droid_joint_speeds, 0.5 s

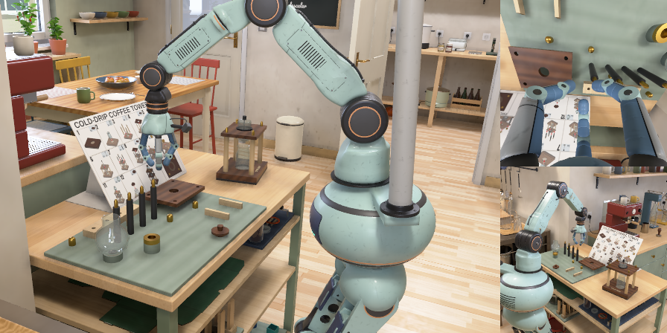R joints 7 34 90 0 51 -49, 539 -64 179, -1 -1 -100, 74 67 -1, 30, tips 0 -23 147, 20 12 147, -20 12 146. Torso joints 309. Base. Camera 262 1290 657, 1 -94 -33, -100 -3 4

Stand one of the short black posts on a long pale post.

[-0.07, 0.09, -0.06, -0.01, -0.04, 0.00, 0.78, 0.000, 0.000, 0.000, 0.000, 0.000, 0.000, 0.000, 0.000, 0.000, 0.000, 0.000, 0.000, 0.000]
